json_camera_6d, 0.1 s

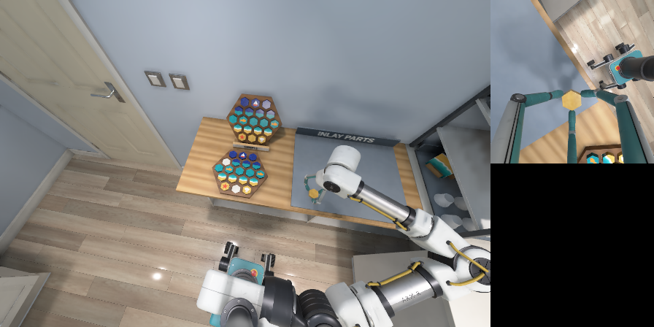R 304 133 818, 2 48 88, -97 24 -11, 43, tips 0 -28 199, 23 13 200, -26 14 199. Base. Camera 879, -1 -48 -88
{"arm": {"position": [0.304, 0.133, 0.818], "rotation": [0.260, 0.844, -0.468, -0.965, 0.236, -0.111], "gripper": 0.043, "thumb": [0.000, -0.028, 0.199], "index": [0.023, 0.013, 0.200], "middle": [-0.026, 0.014, 0.199]}, "base": [0.000, 0.000, 0.000]}

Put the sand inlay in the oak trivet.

{"arm": {"position": [0.225, 0.122, 0.825], "rotation": [0.269, 0.842, -0.468, -0.963, 0.243, -0.116], "gripper": 0.028, "thumb": [0.000, -0.026, 0.199], "index": [0.020, 0.012, 0.199], "middle": [-0.021, 0.013, 0.199]}, "base": [0.000, 0.000, 0.000]}
